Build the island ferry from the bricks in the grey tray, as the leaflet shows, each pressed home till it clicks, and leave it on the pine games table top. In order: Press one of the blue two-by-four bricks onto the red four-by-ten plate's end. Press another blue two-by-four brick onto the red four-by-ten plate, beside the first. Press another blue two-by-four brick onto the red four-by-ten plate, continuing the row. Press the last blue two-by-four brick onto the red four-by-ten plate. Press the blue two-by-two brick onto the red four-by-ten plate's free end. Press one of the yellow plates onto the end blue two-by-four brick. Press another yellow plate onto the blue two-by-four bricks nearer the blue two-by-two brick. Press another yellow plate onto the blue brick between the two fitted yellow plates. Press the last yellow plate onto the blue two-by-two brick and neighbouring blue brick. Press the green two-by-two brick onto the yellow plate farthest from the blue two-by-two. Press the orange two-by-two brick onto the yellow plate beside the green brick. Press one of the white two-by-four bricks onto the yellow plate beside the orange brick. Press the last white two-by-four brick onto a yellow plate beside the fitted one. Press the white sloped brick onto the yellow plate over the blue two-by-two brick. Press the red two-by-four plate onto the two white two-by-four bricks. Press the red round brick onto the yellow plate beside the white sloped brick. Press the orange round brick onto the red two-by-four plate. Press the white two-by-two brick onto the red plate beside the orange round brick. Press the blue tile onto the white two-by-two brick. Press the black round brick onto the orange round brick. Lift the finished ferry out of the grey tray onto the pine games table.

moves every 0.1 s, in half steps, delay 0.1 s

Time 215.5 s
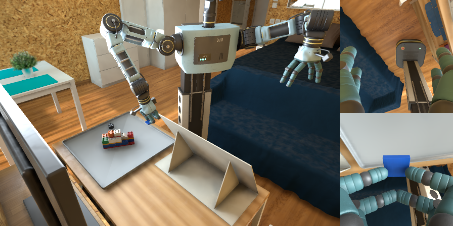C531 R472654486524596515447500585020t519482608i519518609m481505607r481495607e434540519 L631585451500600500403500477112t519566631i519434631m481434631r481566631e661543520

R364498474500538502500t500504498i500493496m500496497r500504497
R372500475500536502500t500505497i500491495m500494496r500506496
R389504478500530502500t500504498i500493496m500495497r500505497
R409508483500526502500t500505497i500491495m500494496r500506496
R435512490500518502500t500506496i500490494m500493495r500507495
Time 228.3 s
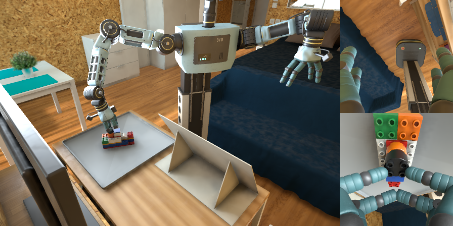C531 R429659476526596508472500596019t519482609i519518608m481505608r481494608e430550521 L631585452500600500403500477112t519566631i519434631m481434631r481566631e661543520

R502516502500500500500t500506497i500489493m500492494r500508494
Rt500507497i500488493m500491493r500509493
Rt500508497i500487493m500490492r500510492
Ri500486492r500511491
Rt500509495i500487493
R502512502t500507497i500490495m500492494r500508494
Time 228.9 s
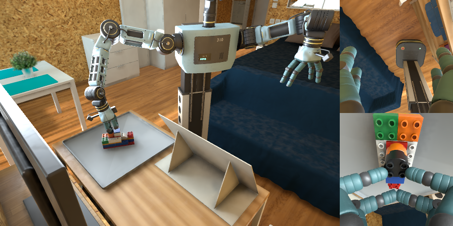C531 R429660476525597507472500596020t519482608i519518607m481505608r481495608e430550521 L631585452500600500403500477112t519566631i519434631m481434631r481566631e661543520

R500506502t500502499i500496498m500497498r500503498
R500500502t500499500i500501500m500501500r500499500
R500496502t500496500i500503500m500503500r500497500
R500494502t500495501i500505501m500505500r500495500
R500490502t500485510i500518512m500521504r500479504
R502488504t500479520i500528524m500533519r500467519
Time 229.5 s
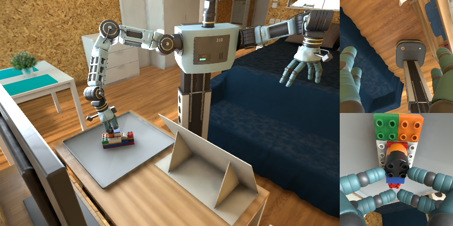C531 R429659476526596508472500596033t519475611i519525611m481513610r481487610e430549522 L630585451500600500403500477112t519566631i519434631m481434631r481566631e661543520

R502478504t500475520i500523520m500530520r500470520
R502472502498502504500t500486512i500510510
R500470502494504526500t500494505i500504504m500513507r500487507
R500478504487506551500r500493503
R502488504484506565500i500502501
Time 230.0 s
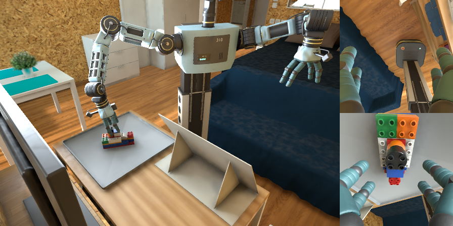C531 R427654477508600503475499597079t519452631i519547631m481547631r481453631e433542523 L630585451500600500403500477112t519566631i519434631m481434631r481566631e661543520

R504498502482506565500e558426425
R510508499485504551500
R510514499488502537500
R506512500491502523500
hold
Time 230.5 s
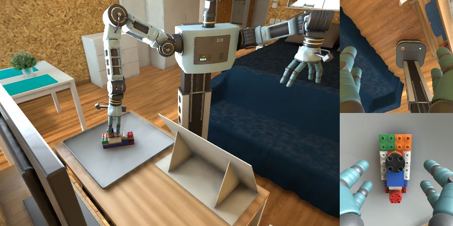C531 R428656476476597495477499597079t519452631i519548631m481547631r481453631e442532509 L631585451500600500403500477112t519566631i519434631m481434631r481566631e661543520

hold
hold
hold
R502502500
R502512500
